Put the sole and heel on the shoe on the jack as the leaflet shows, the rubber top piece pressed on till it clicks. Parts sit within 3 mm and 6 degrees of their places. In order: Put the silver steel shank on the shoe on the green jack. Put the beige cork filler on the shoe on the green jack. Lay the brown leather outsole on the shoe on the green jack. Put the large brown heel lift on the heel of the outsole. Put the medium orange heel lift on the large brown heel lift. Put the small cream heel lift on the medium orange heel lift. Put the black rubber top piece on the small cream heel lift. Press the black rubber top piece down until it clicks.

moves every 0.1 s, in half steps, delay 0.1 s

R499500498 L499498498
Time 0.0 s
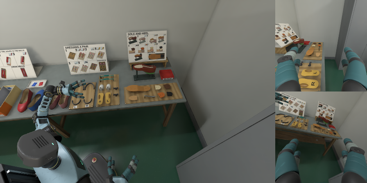C550 R484670279514529595594466497112t519434631i519566631m481566631r481434631e496727214 L401674397598507516516500401112t519566631i519434631m481434631r481566631e305730366

R499498498
R499492498e500494500 L499492498e500494500
R499484498e500486500 L499486498e500486500
R499476498e500478500 L499476498e500478500
R499470498e500472500 L498470497e500470500
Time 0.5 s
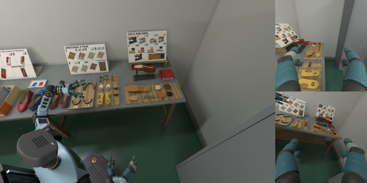C550 R484669279514529595594466497112t519434631i519566631m481566631r481434631e496726214 L401673398598507516516500401112t519566631i519434631m481434631r481566631e305729366

R499462498e500464500 L498462497e500462500
R498454497e500456500 L499454498e500456500
R498446497e500448500 L499446498e501448502
R499440498e500440497 L499440498e500442503
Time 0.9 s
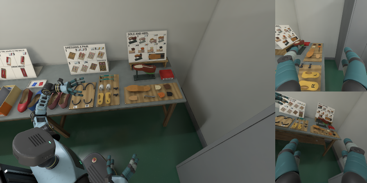C550 R484663279514529595594466497112t519434631i519566631m481566631r481434631e496720214 L401667397598507516516500401112t519566631i519434631m481434631r481566631e305722366

R499436498e501436494 L499436498e498438504
R499440498e501438494 L499438498e500440503
R498444497e500446500 L499444498e500446500
R499446498e500448500 L499444498e500446500
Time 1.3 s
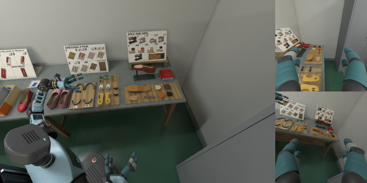C550 R484652279514529595594466497112t519434631i519566631m481566631r481434631e496709213 L401656397598507516516500401112t519566631i519434631m481434631r481566631e305712366

R499446498e501448502 L499446498e500448500
R499446498e500448500 L499446498e500448500
R498446497e500448500 L498446497e500448500
R498446497e500446500 L498444497e500446500
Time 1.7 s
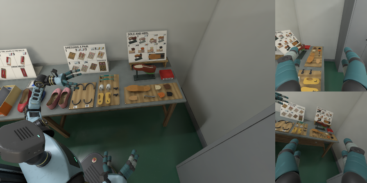C550 R484643279514529595594466497112t519434631i519566631m481566631r481434631e496699213 L401647397598507516516500401112t519566631i519434631m481434631r481566631e305703366

R499448498e500448500 L498446497e500448500
R499450498e500450500 L499450498e500450500
R499450498e500452500 L499452498e500452500
R499450498e500452500 L499452498e500452500
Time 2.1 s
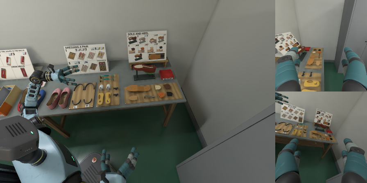C550 R484634279514529595594466497112t519434631i519566631m481566631r481434631e496690213 L401637397598507516516500401112t519566631i519434631m481434631r481566631e305693366

R499450498e500452500 L497450500e500452500
R498452497e500452500 L497450500e500452500
R498452497e500452500 L499450498e500452500
R499450498e500452500 L499450498e500450500
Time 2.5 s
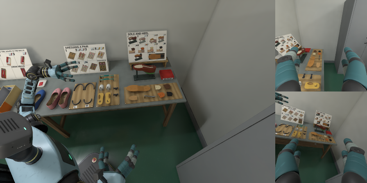C550 R484625279514529595594466497112t519434631i519566631m481566631r481434631e496682213 L401629398598507516516500401112t519566631i519434631m481434631r481566631e305685366

R499450498e500450500 L498448497e500450500
R499450498e500450500 L498450497e500452500
R498454497e500456503 L498454497e500454497
R498450497e500452503 L499450498e500452500
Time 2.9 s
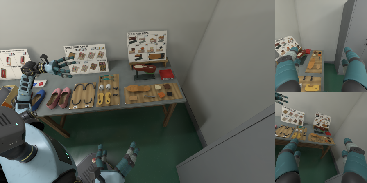C550 R484617279514529595594466497112t519434631i519566631m481566631r481434631e496673213 L401620397598507516516500401112t519566631i519434631m481434631r481566631e305676366

R499450498e500452503 L499450498e500450500
R497446500e502446499 L499446498e500448500
R497448500e500448500 L499448498e500448500
R498446497e499448498 L498446497e500448500
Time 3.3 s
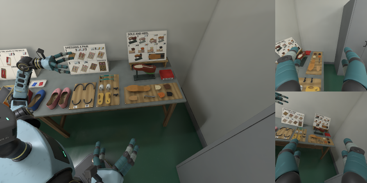C550 R484608279514529595594466497112t519434631i519566631m481566631r481434631e496665213 L401612398598507516516500401112t519566631i519434631m481434631r481566631e305668366

R498446497e500448500 L498446497e500448500
R498446497e500448500 L498446497e500448500
R499448498e500448500 L499446498e500448500
R499448498e500450500 L499448498e500448500
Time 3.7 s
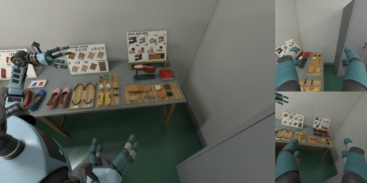C550 R484599279514529595594466497112t519434631i519566631m481566631r481434631e496655213 L401603397598507516516500401112t519566631i519434631m481434631r481566631e305659366

R499450498e498452501 L499450498e500450500
R498448497e500450500 L498448497e500450500
R498448497e500450500 L498448497e500450500
R498450497e501450502 L498448497e500450500
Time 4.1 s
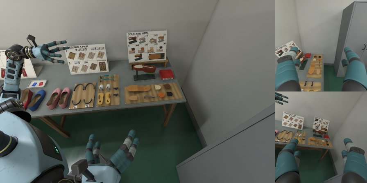C550 R484590279514529595594466497112t519434631i519566631m481566631r481434631e496646213 L401594398598507516516500401112t519566631i519434631m481434631r481566631e305650366

R499450498e500452500 L499448498e500450500
R499450498e500450500 L499448498e500450500
R499450498e500452500 L499450498e500450500
R498452497e500454503 L498452497e500454497
